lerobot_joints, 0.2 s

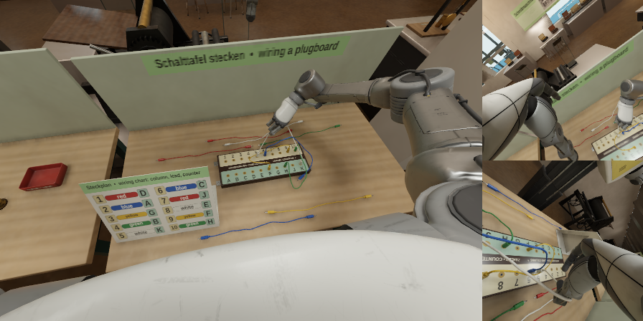R joints 61 53 -94 59 -32 68 27, 619 -249 988, 22 32 -92, -73 68 6, 9, tips 17 33 121, 18 71 124, 7 47 80, -11 43 71. L joints 117 32 -69 85 -98 95 -102, 554 -105 1472, 0 0 -100, -100 0 0, 73, tips 9 10 133, 16 -112 134, 6 -47 80, -11 -44 71. Torso joints 927. Base. Head -10 59. Camera 125 -14 1609, 50 -9 -86, -18 -98 0
{"right_j1.pos": 61.1, "right_j2.pos": 53.0, "right_j3.pos": -94.0, "right_j4.pos": 59.5, "right_j5.pos": -31.9, "right_j6.pos": 68.4, "right_j7.pos": 27.0, "right_grip.pos": 9, "right_thumb_x.pos": 16.9, "right_thumb_y.pos": 33.3, "right_thumb_z.pos": 121.2, "right_index_x.pos": 17.9, "right_index_y.pos": 71.2, "right_index_z.pos": 123.8, "right_middle_x.pos": 6.5, "right_middle_y.pos": 46.6, "right_middle_z.pos": 79.7, "right_ring_x.pos": -11.3, "right_ring_y.pos": 43.3, "right_ring_z.pos": 71.5, "left_j1.pos": 117.1, "left_j2.pos": 31.8, "left_j3.pos": -68.6, "left_j4.pos": 84.7, "left_j5.pos": -97.7, "left_j6.pos": 94.5, "left_j7.pos": -102.3, "left_grip.pos": 71, "left_thumb_x.pos": 8.7, "left_thumb_y.pos": 10.1, "left_thumb_z.pos": 133.0, "left_index_x.pos": 16.4, "left_index_y.pos": -112.2, "left_index_z.pos": 134.0, "left_middle_x.pos": 6.5, "left_middle_y.pos": -46.9, "left_middle_z.pos": 80.3, "left_ring_x.pos": -10.5, "left_ring_y.pos": -43.6, "left_ring_z.pos": 71.3, "t1.pos": 927.0, "forward.pos": 0.0, "left.pos": 0.0, "turn_left.pos": 0.0, "pan.pos": -10.4, "tilt.pos": 59.0}

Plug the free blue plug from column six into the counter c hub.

{"right_j1.pos": 62.8, "right_j2.pos": 56.7, "right_j3.pos": -96.5, "right_j4.pos": 64.0, "right_j5.pos": -32.3, "right_j6.pos": 62.8, "right_j7.pos": 42.5, "right_grip.pos": 16, "right_thumb_x.pos": 15.8, "right_thumb_y.pos": 26.0, "right_thumb_z.pos": 121.7, "right_index_x.pos": 18.1, "right_index_y.pos": 71.0, "right_index_z.pos": 123.4, "right_middle_x.pos": 6.3, "right_middle_y.pos": 46.8, "right_middle_z.pos": 79.6, "right_ring_x.pos": -11.3, "right_ring_y.pos": 43.4, "right_ring_z.pos": 71.4, "left_j1.pos": 117.1, "left_j2.pos": 31.7, "left_j3.pos": -68.7, "left_j4.pos": 84.7, "left_j5.pos": -97.7, "left_j6.pos": 94.6, "left_j7.pos": -102.3, "left_grip.pos": 71, "left_thumb_x.pos": 8.8, "left_thumb_y.pos": 9.9, "left_thumb_z.pos": 133.1, "left_index_x.pos": 16.3, "left_index_y.pos": -112.5, "left_index_z.pos": 134.8, "left_middle_x.pos": 6.6, "left_middle_y.pos": -47.5, "left_middle_z.pos": 80.6, "left_ring_x.pos": -10.4, "left_ring_y.pos": -43.1, "left_ring_z.pos": 71.8, "t1.pos": 927.3, "forward.pos": 0.0, "left.pos": 0.1, "turn_left.pos": 0.0, "pan.pos": -10.4, "tilt.pos": 59.0}
